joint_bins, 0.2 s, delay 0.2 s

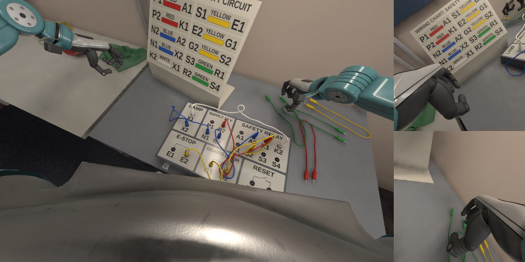R joints 83 65 -93 110 49 -51 55, 522 -297 922, 1 1 -100, 99 10 1, 32, tips 15 14 108, 16 79 109, 6 44 74. L joints 69 75 -61 94 101 -59 -14, 500 375 1008, -8 -15 -99, -86 50 0, 9, tips 18 -30 106, 18 -65 108, 6 -43 74. Torso joints 320. Base. Camera 125 9 1354, 44 6 -90, 14 -99 0

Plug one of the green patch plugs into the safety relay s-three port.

123 120 131 116 120 114 153 85 128 128 128 128 128 128 128 128 128 128 128 128 128 128 128 128 25 128 128 128 128 128 128 128 128 128 128 128 128 128
